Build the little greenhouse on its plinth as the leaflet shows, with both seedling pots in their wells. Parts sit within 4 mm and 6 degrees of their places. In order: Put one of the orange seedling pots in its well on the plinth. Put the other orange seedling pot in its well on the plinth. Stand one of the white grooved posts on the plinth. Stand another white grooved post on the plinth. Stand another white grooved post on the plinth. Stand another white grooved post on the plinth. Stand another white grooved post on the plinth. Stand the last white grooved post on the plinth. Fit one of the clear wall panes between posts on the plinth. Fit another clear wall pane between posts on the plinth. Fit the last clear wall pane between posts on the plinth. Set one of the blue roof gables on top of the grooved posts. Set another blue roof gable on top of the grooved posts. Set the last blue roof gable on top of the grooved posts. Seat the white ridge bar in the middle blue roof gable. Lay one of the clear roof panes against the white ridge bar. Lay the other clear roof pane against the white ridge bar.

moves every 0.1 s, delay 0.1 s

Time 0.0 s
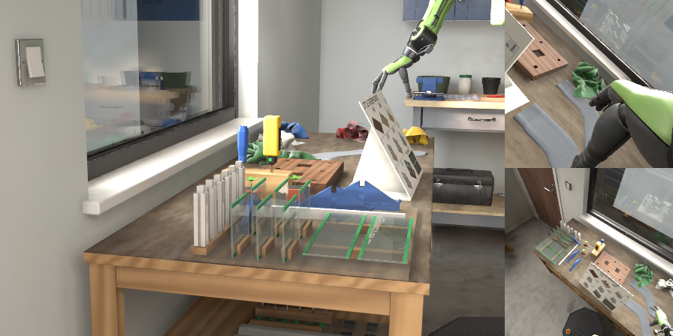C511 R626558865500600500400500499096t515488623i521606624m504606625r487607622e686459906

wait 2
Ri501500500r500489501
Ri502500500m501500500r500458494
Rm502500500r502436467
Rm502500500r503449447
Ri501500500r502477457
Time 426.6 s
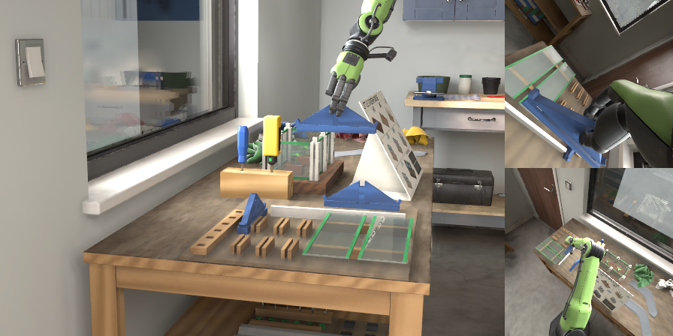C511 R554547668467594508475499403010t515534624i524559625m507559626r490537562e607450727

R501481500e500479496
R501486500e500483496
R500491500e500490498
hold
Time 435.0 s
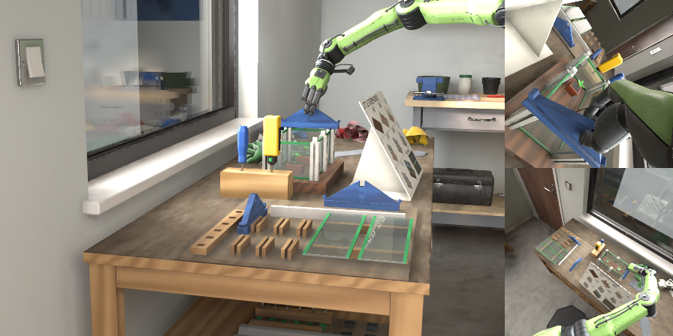C511 R549567812467594507476498403010t515535624i524559625m507559626r490537562e629489814

R500502500e500503500
R500501500
hold
hold
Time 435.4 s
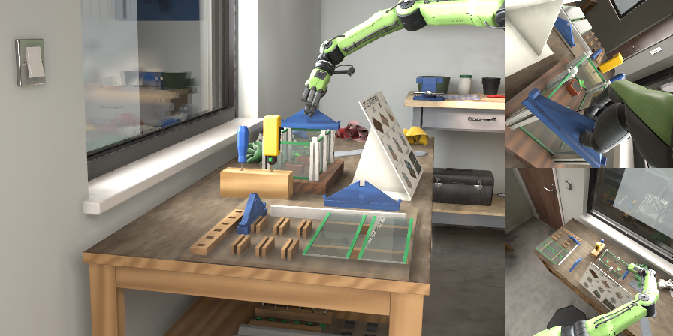C511 R549568812467594507476498403010t515535624i524559625m507559625r490537562e629489814

Rt500507498i500497499m500497499r500499501
Rt500502500i500499500m500499500r500499500
Rt500499500i500501500m500501500r500501500
Rt500498500i500502500m500502500r500501499
Rt500497500i500504500m500504500
Rt500496500i500504500m500504500
Rt500497500m500504500r500500501
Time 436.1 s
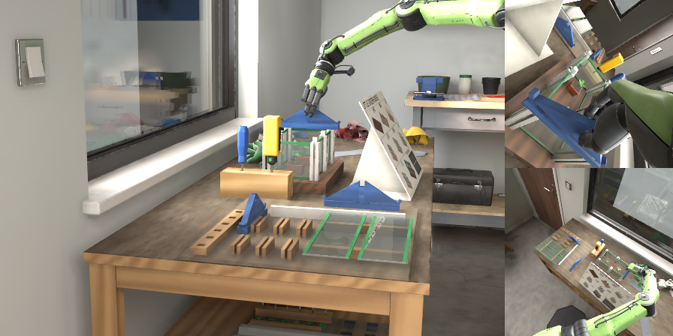C511 R549568812467594507476498403016t515532624i524563625m507562626r490538562e629490814

Rt500498500r500501502
Ri500501500r500502503
Rt500499500r500502503
Rm499500500
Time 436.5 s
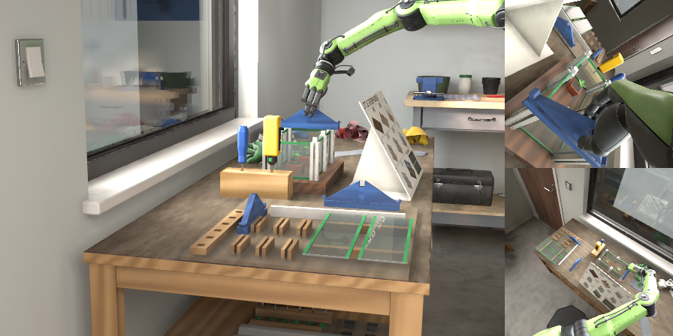C511 R550568812467594507476498403021t515529624i524565625m507565626r490539564e629490814

Rr500501501
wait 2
R500499499
R500494499e500494500
R500486500e500485500
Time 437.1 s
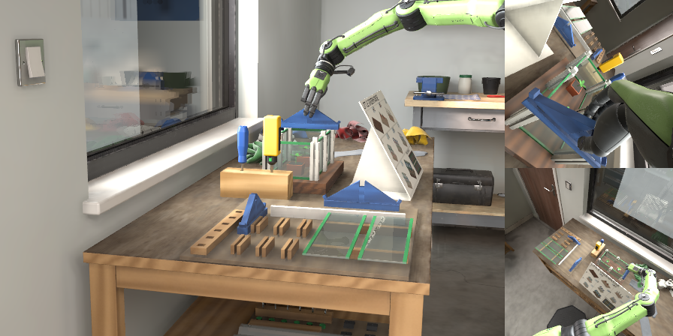C511 R549568812467594507476498403022t515529624i524565625m506566626r490540566e629489814

R501478500e500480500
R502475499e500477500
R501476499e500477500
R501480500e500479500
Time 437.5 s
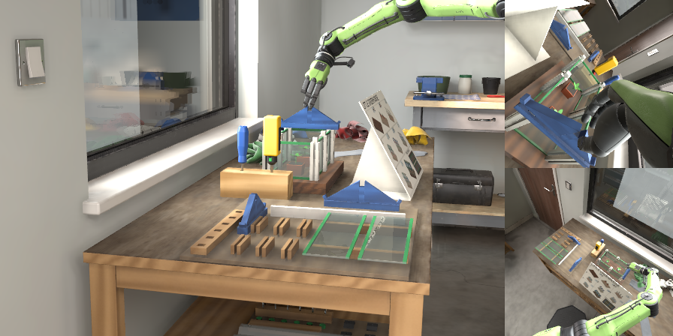C511 R549558812467594506476498403022t515529624i524565625m506566626r490540566e629479814

R501488500e501487501
hold
hold
R499500500
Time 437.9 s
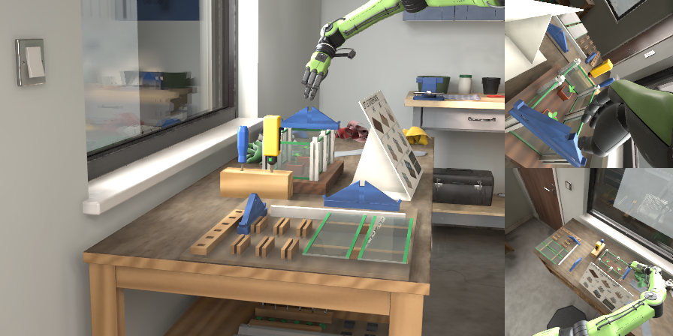C511 R550554812467594507476498403022t515529624i524565625m506566626r490540566e629476814

hold
hold
B499500503
B497500513
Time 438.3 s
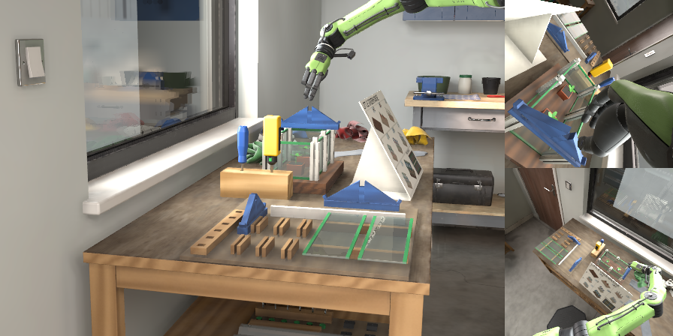C511 R549554812467594507476498403022t515529624i524565625m506566626r490540566e629476814

B494500528
R500499498 B491500543
R500499497 B488499555
R500499497 B485499565
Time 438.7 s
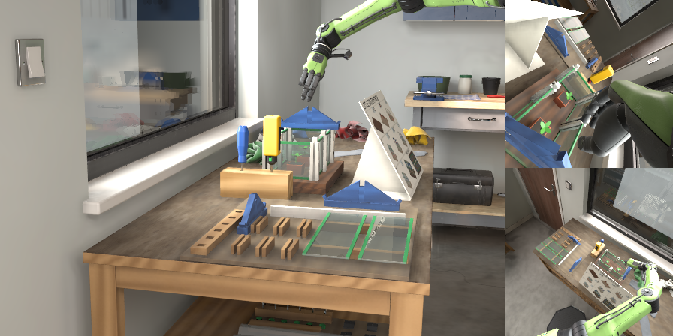C511 R545554796466594503485498401022t515529624i524565625m506566626r490540566e623476804

B484499571
B484499573
R500500500 B484499574
B484499570
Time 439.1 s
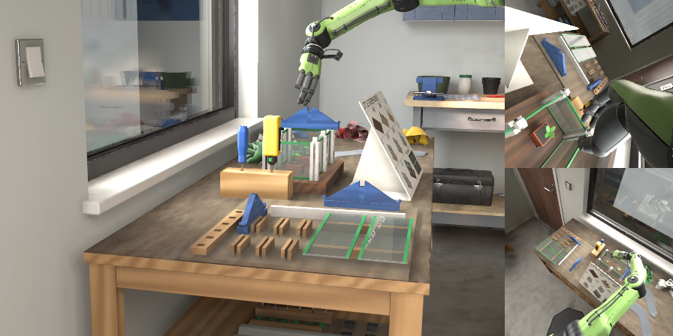C511 R540554760466594496506498400022t515529624i524565625m506566626r490540566e614475784

R500500500500499500500 B485499564
B488499555
B491499543
B493500529
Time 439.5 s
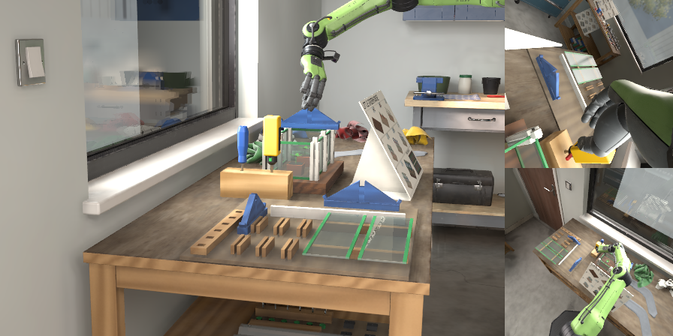C511 R542554729467594490525498403022t515529624i524565625m506566626r490540566e611476767

R500500501 B496500513
R500500503500501500500
hold
hold
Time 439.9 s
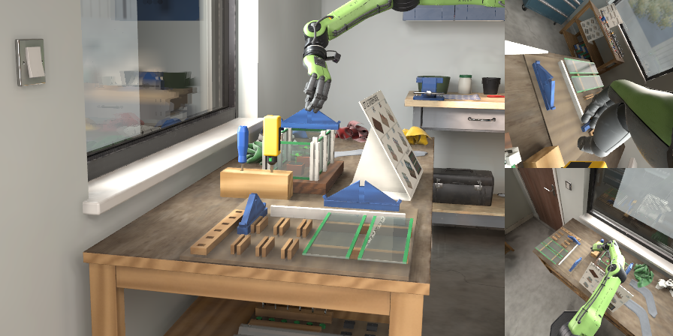C511 R543554724468594489528499404022t515529624i524565625m506566626r490540566e611476765

hold
hold
hold
R502503490501503500500
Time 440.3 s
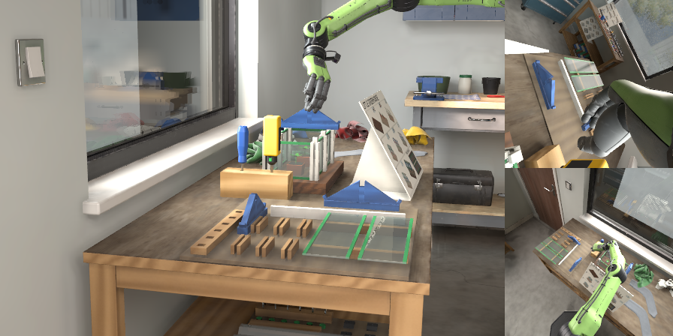C511 R543554724468594489528499404022t515529624i524565625m506566626r490540566e611476765

R504508479502506500500
R507510469503509499500
R510511465503510499500
R513512465502511500500
